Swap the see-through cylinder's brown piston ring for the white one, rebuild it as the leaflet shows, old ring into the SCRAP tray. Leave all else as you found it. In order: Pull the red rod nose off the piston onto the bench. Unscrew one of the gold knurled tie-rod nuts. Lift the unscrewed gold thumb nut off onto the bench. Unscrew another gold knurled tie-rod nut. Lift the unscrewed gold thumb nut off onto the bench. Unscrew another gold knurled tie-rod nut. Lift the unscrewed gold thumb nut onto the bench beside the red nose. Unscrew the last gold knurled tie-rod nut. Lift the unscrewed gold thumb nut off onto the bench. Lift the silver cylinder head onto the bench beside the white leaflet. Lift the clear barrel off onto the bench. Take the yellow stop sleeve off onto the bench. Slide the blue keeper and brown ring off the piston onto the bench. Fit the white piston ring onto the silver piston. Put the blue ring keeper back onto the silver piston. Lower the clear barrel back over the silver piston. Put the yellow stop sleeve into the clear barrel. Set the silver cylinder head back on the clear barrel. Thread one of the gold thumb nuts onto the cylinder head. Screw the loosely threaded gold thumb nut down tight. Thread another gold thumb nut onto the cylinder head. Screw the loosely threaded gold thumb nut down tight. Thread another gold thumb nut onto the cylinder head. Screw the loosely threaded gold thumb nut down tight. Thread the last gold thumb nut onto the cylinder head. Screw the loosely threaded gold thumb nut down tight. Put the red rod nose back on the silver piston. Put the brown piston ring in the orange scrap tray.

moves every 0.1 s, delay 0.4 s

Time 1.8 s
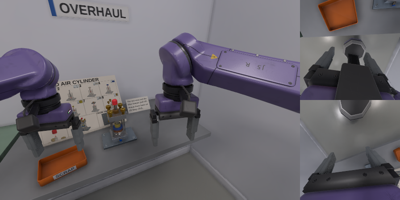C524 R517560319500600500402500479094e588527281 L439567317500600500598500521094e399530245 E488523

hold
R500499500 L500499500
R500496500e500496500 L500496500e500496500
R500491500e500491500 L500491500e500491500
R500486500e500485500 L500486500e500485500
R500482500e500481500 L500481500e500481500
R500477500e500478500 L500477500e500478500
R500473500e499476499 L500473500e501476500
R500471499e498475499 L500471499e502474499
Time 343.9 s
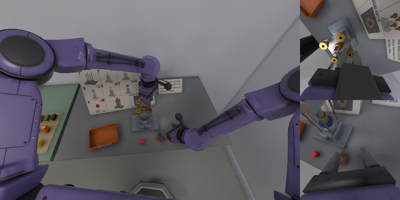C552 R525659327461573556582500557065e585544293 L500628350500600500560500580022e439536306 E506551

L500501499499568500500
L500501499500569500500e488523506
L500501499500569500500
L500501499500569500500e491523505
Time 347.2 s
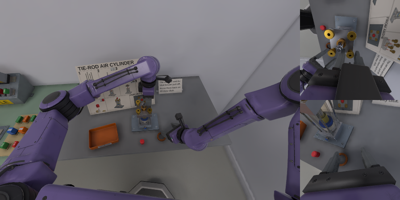C552 R525658327461573556582500557065e585544293 L500628350500600500503500600031e426586313 E506551

L500499500500432500500
L500500500500432500500e498482501
L500500500500431500500
L500500500500431500500e498484500
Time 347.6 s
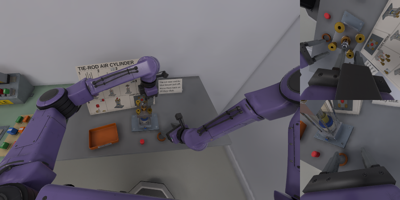C552 R525658327461573556582500557065e585544293 L500628350500600500454500589031e426583313 E506551

L500499500500431500500
L500499500500432500500e501484500
L500500500500432500500
L500500500500432500500e501483499
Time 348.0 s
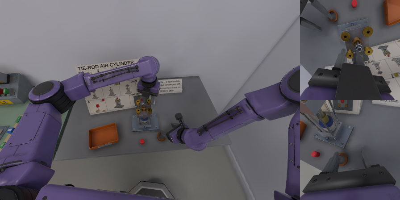C552 R525658327461573556582500557065e585544293 L500628350500600500402500519031e425575314 E506551

L500499500500431500500
L500499500500431500500e504482499
L500500500500431500500
L500500499500432500500e505482498
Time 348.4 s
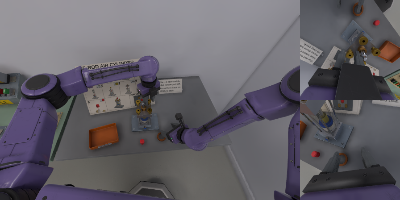C552 R525658327461573556582500557065e585544293 L500628350500600500424500435031e425568314 E506551

L500499500500432500500
L500499500500432500500e504481496
L500499500500431500500
L500500499500432500500e508481496
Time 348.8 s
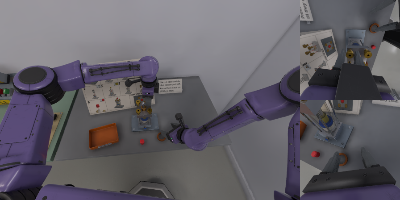C552 R525659327461573556582500557065e585544293 L500628350500600500504500400031e426561313 E506551

L500500500500432500500
L500500500500432499500e509481495
L500499500500431499500
L500499499500431500500e512480493
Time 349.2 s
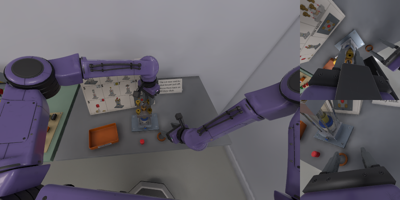C552 R525658327461573556582500557065e585544293 L500628350500600500580500440031e428553312 E506551

L500499500500431500500
L500500500500432500500e515481492
L500500500500432500500
L500500499500436500500e527474485
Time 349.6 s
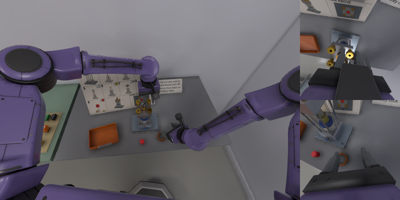C552 R525658327461573556582500557065e585544293 L500628350500600500597500525031e432545310 E506551

L500499500500456500500
L500499501500480500470
hold
hold
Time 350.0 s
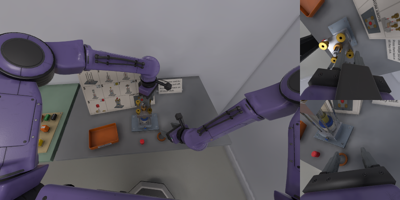C552 R525658327461573556582500557065e585544293 L500628350500600500540500592031e438537306 E506551

hold
L499500499500504500500e503497498
L499500499500525500500e500499499
L499501499500549500500
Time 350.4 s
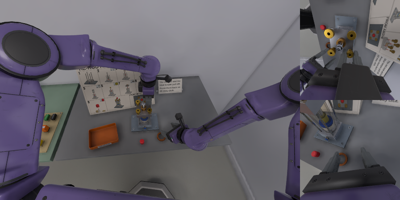C552 R525658327461573556582500557065e585544293 L500628350500600500502500600022e444532303 E506551

L499501499500564500500
L499501500500568500500e480518512
L499501500500569500500
L500501500500569500500e480523511
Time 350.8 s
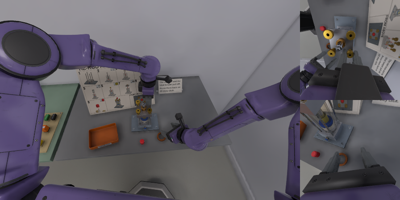C552 R525658327461573556582500557065e585544293 L500628350500600500512500599022e444532303 E506551

L500501500500569500500
L500501500500568500500e483524509
L500501500500569500500
L500501500499569500500e487524508
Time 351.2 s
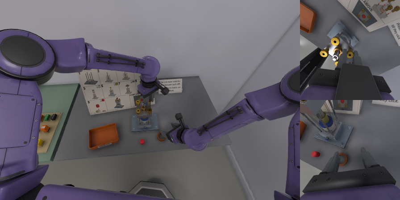C552 R525658327461573556582500557065e585544293 L500628350500600500583500555022e438537306 E506551

L500501500500569500500
L500501500500568500500e490523506
L501501500500568500500
L501501500500568500500e493524505
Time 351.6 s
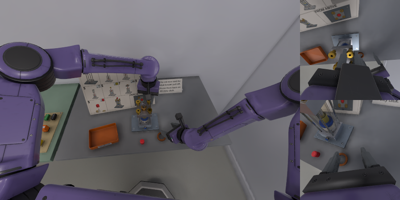C552 R525658327461573556582500557065e585544293 L500628350500600500595500469022e432545310 E506551

L501501500500569500500
L501501499500569500500e494522503
L501501499500569500500
L501501499500569500500e495522502
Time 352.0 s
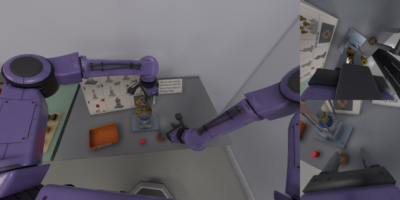C552 R525658327461573556582500557065e585544293 L500628350500600500535500407022e428554312 E506551

L501501499500569500500
L501501499500568500500e496522501
L501501499500568500500
L500501499500569500500e498522501
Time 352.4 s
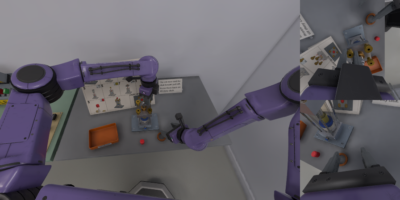C552 R525658327461573556582500557065e585544292 L500628350500600500449500414022e426561313 E506551

L500501499500569500500
L500501498500569500500e500520500
L500501499500568500500
L500501499500568500500e501521499
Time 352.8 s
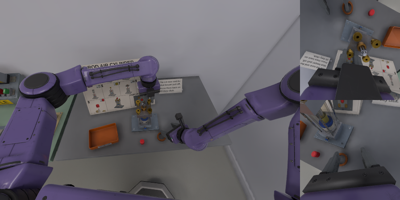C552 R525658327461573556582500557065e585544293 L500628350500600500401500486022e425569313 E506551

L500501499500569500500e502526498
L499501499500565500500
L499501499500544500500
L499500499500520500500
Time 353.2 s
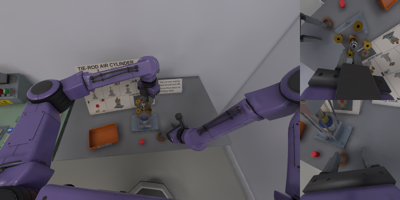C552 R525658327461573556582500557065e585544293 L500628350500600500428500569022e424575313 E506551

hold
hold
hold
L499500500500500500500
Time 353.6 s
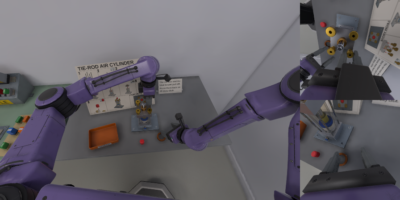C552 R525658327461573556582500557065e585544293 L500628350500600500499500600022e425583313 E506551

hold
hold
hold
L499500500500499500510
L499500499500499500508
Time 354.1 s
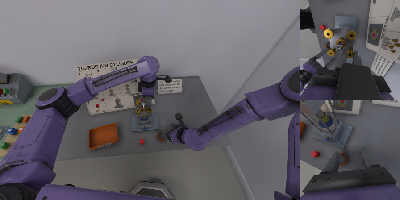C552 R525658327461573556582500557065e585544293 L500628350500600500503500600022e425583313 E506551

L499501499
hold
L500500500500491500500
L501499500500468500500
L500499500500446500500e500485502
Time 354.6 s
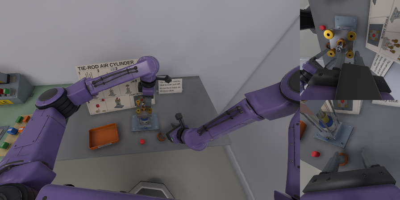C552 R525658327461573556582500557065e585544293 L500628350500600500503500600030e425583313 E506551

L500500500500434500500
L500500500500431500500e499484501
L500500500500431500500
L500499500500431500500e500483500
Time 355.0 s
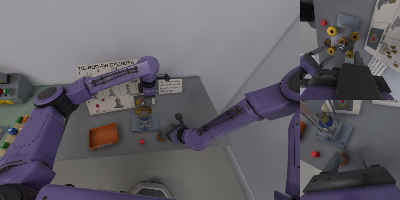C552 R525658327461573556582500557065e585544293 L500628350500600500478500598030e425581313 E506551

L500499500500432500500
L500500499500432500500e499483499
L500500500500432500500
L500500500500431500500e502482499
